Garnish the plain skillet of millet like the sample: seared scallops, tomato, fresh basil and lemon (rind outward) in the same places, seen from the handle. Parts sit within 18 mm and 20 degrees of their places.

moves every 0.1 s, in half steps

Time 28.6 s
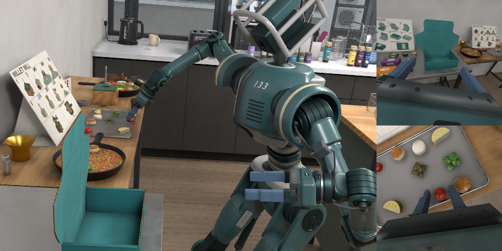C520 R446649675448585508516501599045e534566701 L537598444404517522524514596110e621640477

hold
R500504500
hold
R500500500500502500483
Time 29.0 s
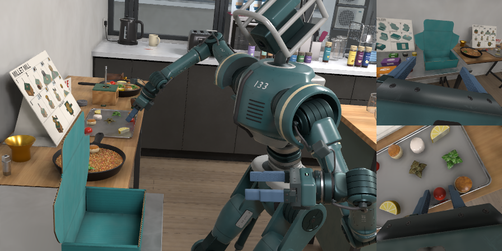C520 R446650675448585508516501599045e533566701 L537598444404517522524514596110e621640477

hold
hold
hold
hold
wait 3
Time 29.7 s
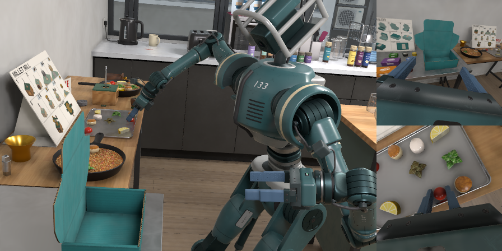C520 R446650675448585508517501599031e533566701 L537598444404517522524514596110e621640477

R500480500
R501460496500498500500
R500442471500496500500
R497436444500492498500
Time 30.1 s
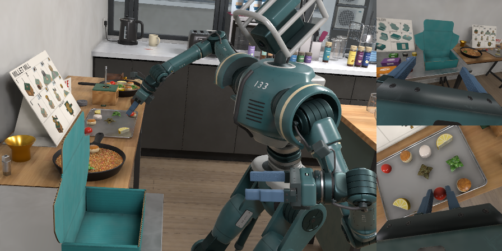C520 R446643672448585508515501599031e535564700 L537598444404517522524514596110e621640477

R495448420500488498500
R495466403500488498500
R492476395500486498500
R493484393498486498500
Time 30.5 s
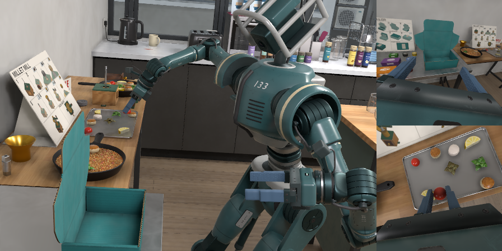C520 R445633649449586502504500600031e528572700 L537598444404517522524514596110e621640477

R495488393498484500500
R495490391500482500500
R493492391500482500500
R493494391500482500500e420582441
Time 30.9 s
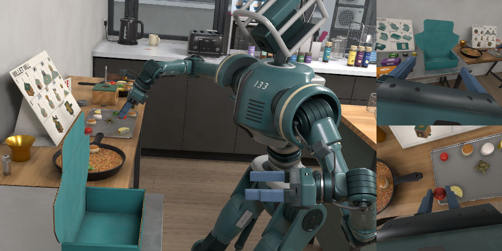C520 R443631625449586495491501600031e512591694 L537598444404517522524514596110e621640477

R493496391500484500500
R493496391500484500500
R495498391500482500500
R495500391500482502500
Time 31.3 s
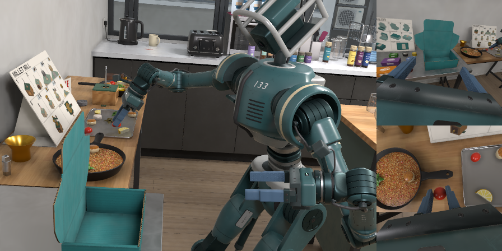C520 R442630601450586489478500598031e496605677 L537598444404517522524514596110e621640477

R493504391498484502500
R493510393498486502500
R494520397500488502500
R496530405499488504500
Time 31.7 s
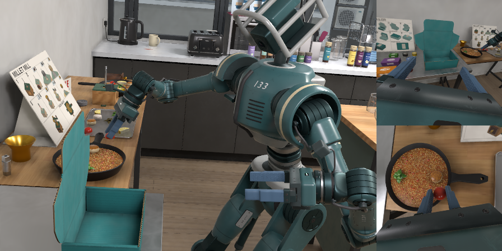C520 R441633580451586484469500595031e485611658 L537598444404517522524514596110e621640477

R497542434500490502500
R499550465
R498544487498498502500
R500530498
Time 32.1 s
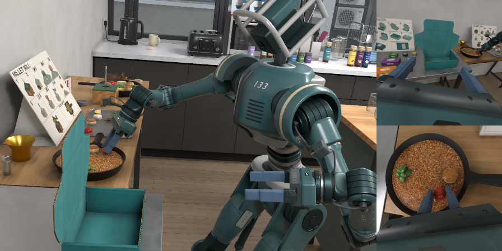C520 R440642570450585481465500594031e485616651 L537598444404517522524514596110e621640477

R502516502
hold
hold
R500500500
R500500500500500498507
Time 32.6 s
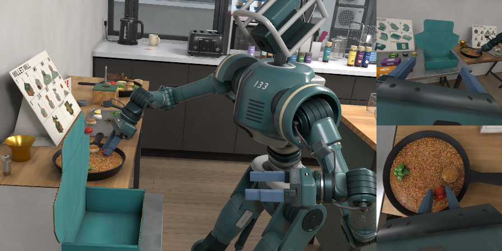C520 R440644571450585481465500594031e485617652 L537598444404517522524514596110e621640477

hold
hold
hold
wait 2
R500482500
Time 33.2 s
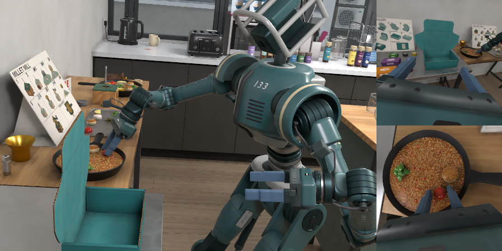C520 R440644571451585481465500594038e485617652 L537598444404517522524514596110e621640477

R499462504500502500500
R502444523500510500500
R503438547500520500528
R504454574500526500500
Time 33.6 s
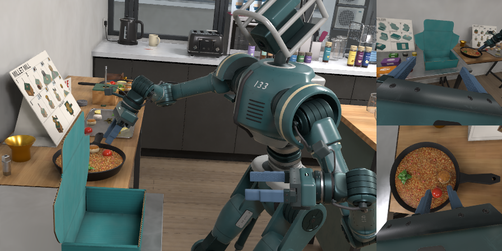C520 R441633576449585485472501596041e484612653 L537598444404517522524514596110e621640477

R505478591500532498500
R506494595500536498500
R505500589500536498500
R505504587502536498500
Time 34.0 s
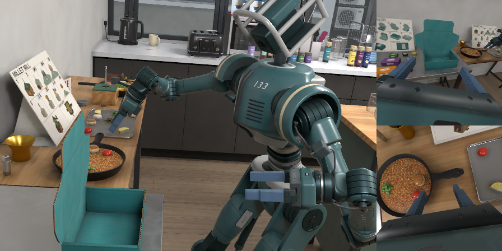C520 R442630596448585498497501600066e489610665 L537598444404517522524514596110e621640477

R506506585502536500500
R506510583500534500500
R504510582500536500500
R506512583502536500500
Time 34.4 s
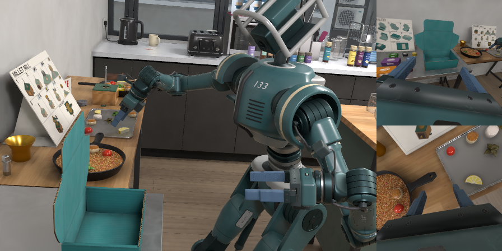C520 R443632614449585512524501597066e495608675 L537598444404517522524514596110e621640477

R505516587502536500500
R505524589500534500500
R506528585500532500500
R506534571500526500500
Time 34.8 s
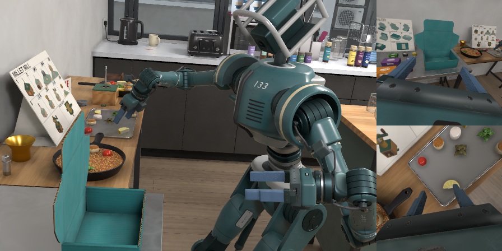C520 R444637633454585525549501587066e504603685 L537598444404517522524514596110e621640477

R504536552500520500500
R502534531502514500500
R502526513
R500514502500502500500
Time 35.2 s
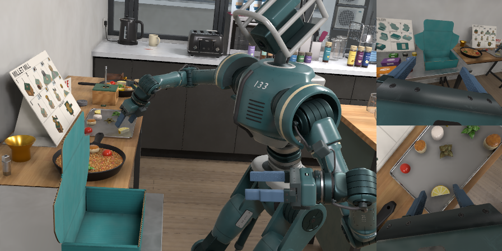C520 R445644641456585530558500582066e508601689 L537598444404517522524514596110e621640477

hold
hold
hold
R500508498500502500500
R500518498500506500500
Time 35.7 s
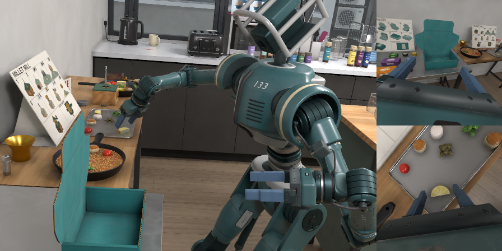C520 R445645641457585531559501581066e507602688 L537598444404517522524514596110e621640477

R500522500
R500518500
R498510500
hold
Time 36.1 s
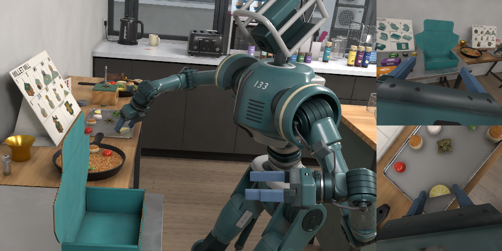C520 R445648641457585532560500580066e507604688 L537598444404517522524514596110e621640477

hold
R502498500500500500483
hold
R500500500
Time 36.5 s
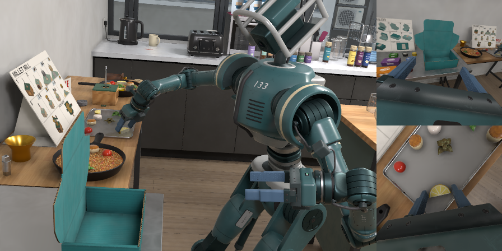C520 R445648641457585532560501580054e507604688 L537598444404517522524514596110e621640477

hold
hold
hold
R500482500e498490502
R499462496e492486498
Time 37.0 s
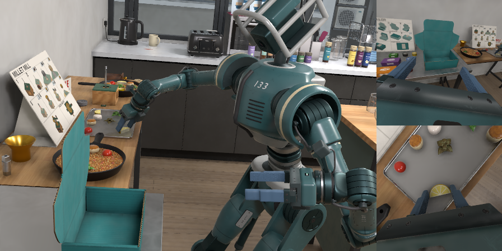C520 R445647641457585532560501580053e507603688 L537598444404517522524514596110e621640477

R490442478500494500500
R481434453500488498500
R471446429500484498500
R466462412498482500500e439510437
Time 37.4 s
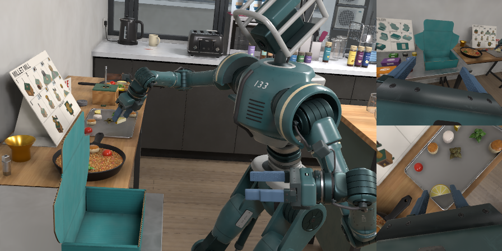C520 R442636634456585529555500583053e499605681 L537598444404517522524514596110e621640477

R462474403500478500500e437488437
R461480400500476500500e443486436
R461486399498474500500e450486433
R461490399498472500500e456490432
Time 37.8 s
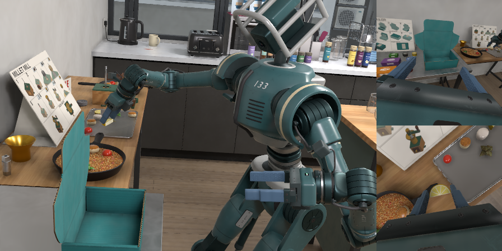C520 R433630609452586520538500592053e486602666 L537598444404517522524514596110e621640477

R461492400500474502500e461496427
R461494399500474502500
R461496400498472502500
R461498400498474502500
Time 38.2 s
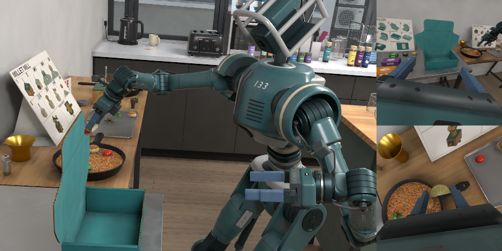C520 R424628587449585510519500598053e479601649 L537598444404517522524514596110e621640477

R461504400500476502500
R461510400500476502500
R464520405500478502500
R466532414498482502500
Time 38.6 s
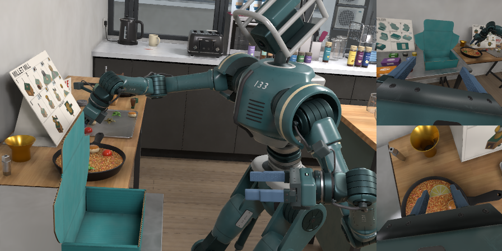C520 R415630565448585501501500600053e475600631 L537598444404517522524514596110e621640477

R477546442498488502500
R489554471500492502500
R495546493
R498532500
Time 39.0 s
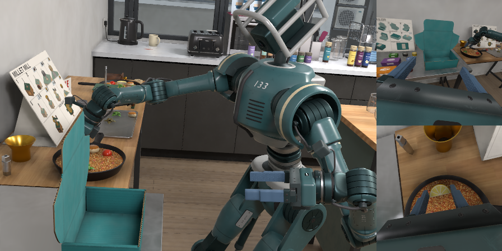C520 R412640557447585497494500600053e476604625 L537598444404517522524514596110e621640477

R502516500
hold
hold
hold
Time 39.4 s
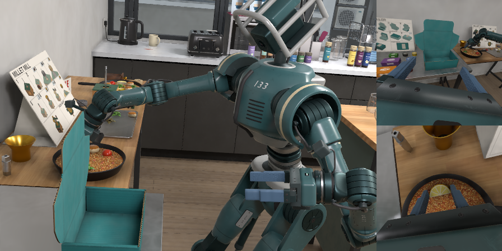C520 R412642557447585497494500600053e476605625 L537598444404517522524514596110e621640477

R500500500500500500514
R500500500500500500507
hold
hold
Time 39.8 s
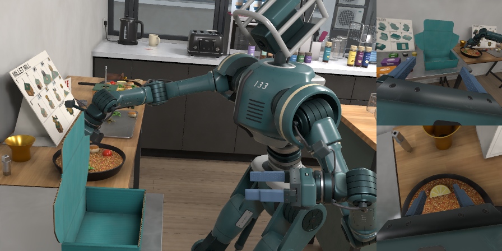C520 R412642557447585497494500600067e476605625 L537598444404517522524514596110e621640477

hold
hold
hold
hold
R500484500
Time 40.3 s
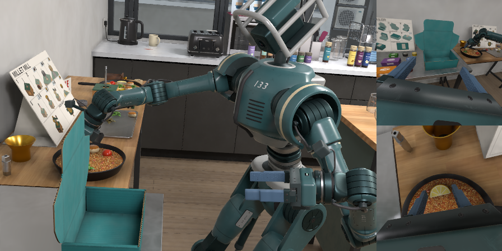C520 R412642557447585497494500600060e476605625 L537598444404517522524514596110e621640477

R499464504
R498444522
R499440547500500500485
R497456575
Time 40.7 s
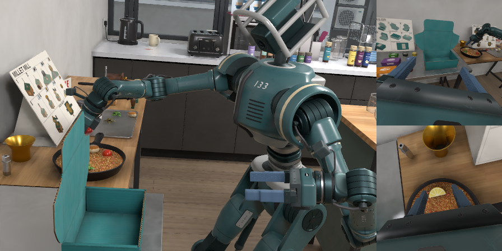C520 R412631562447585497494500600057e475600630 L537598444404517522524514596110e621640477

R496478593500502500500
R496494601
R498502604500502500500
R496506603500502502500
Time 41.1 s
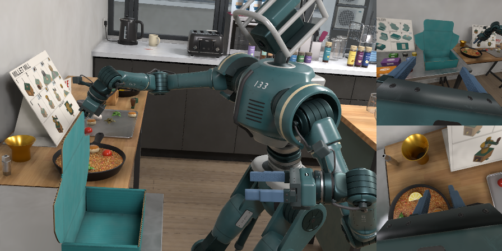C520 R411629584446584498496500600045e478600648 L537598444404517522524514596110e621640477

R496508601500502502500
R496512601500502502500
R496514601500502502500
R497516599502502502500
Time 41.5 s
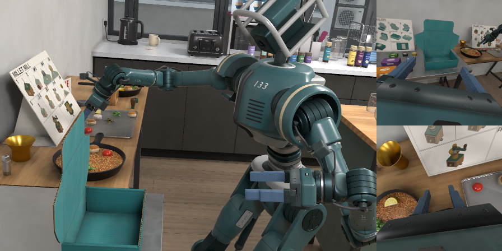C520 R411631606445583498497501600045e486600666 L537598444404517522524514596110e621640477

R496520601502502502500
R497526595500502502500
R497530589500502502500
R499534569
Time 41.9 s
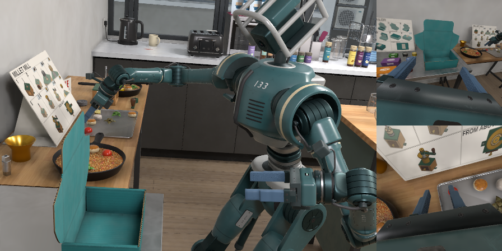C520 R410637627444583499498500600045e496598679 L537598444404517522524514596110e621640477

R499536549500500502500
R499532528
R499524514
R501514504
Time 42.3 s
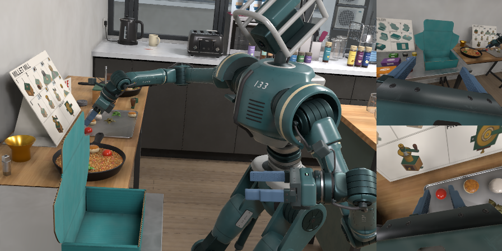C520 R410644634443582498498501600045e500599683 L537598444404517522524514596110e621640477

R500504500
hold
hold
R498514500
R498528498
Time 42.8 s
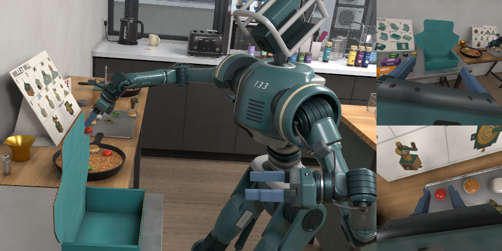C520 R410645634443582499498501600045e500599683 L537598444404517522524514596110e621640477

R498530498
R500524500
R500514500
R500504500
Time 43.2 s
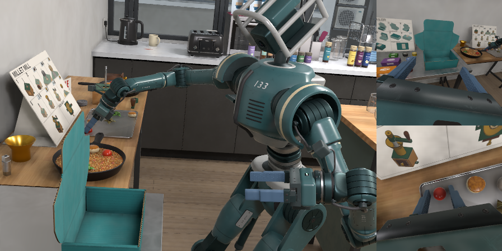C520 R410650634443582499498501600045e499601682 L537598444404517522524514596110e621640477

hold
R500500500502502500483
hold
R500498500500500500500
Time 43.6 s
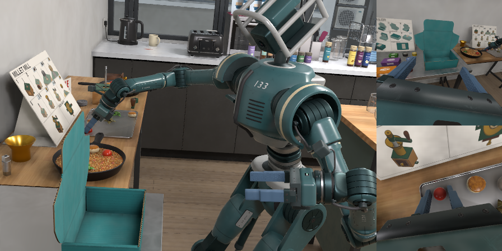C520 R410650634443582500499500600034e499601682 L537598444404517522524514596110e621640477

hold
hold
R500500500
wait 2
R500482500
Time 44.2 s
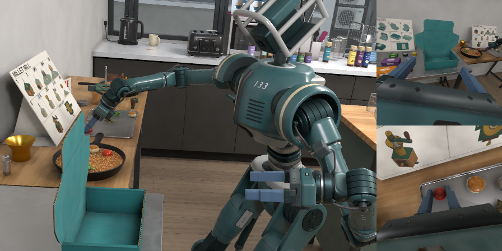C520 R410650634443582499499500600031e499601682 L537598444404517522524514596110e621640477

R501460496
R502438478500496500500
R505430454500492500500
R506440426500488500500e469490471
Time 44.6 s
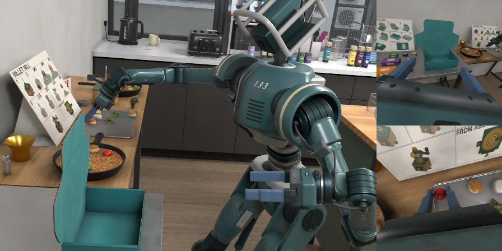C520 R410636627443582497495500600031e497599681 L537598444404517522524514596110e621640477

R509458404500486498500
R508474396500484498500
R509482394500482500500
R509488394500484500500
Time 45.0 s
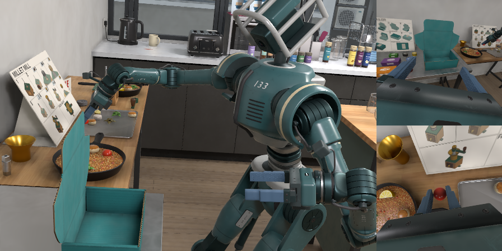C520 R412631607444582491484500599031e489599670 L537598444404517522524514596110e621640477

R509492392498484500500
R509496392498482502500
R511504394500482502500
R510518398500486500500
